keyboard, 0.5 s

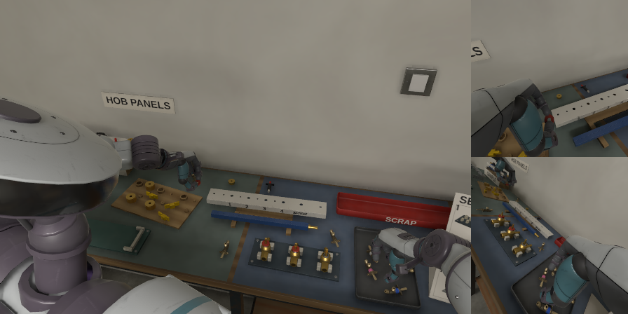R 371 857 656, -8 99 9, -19 -10 98, 28, tips 21 24 153, 22 91 155, 9 54 93. L -155 830 988, 36 93 -7, -21 1 -98, 6, tips 25 -37 134, 27 -73 135, 9 -56 79. Base. Camera 954, -2 59 81, 100 3 0

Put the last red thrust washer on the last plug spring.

R> x1 L> d116 r1 s66 i3 e21 j6 x6
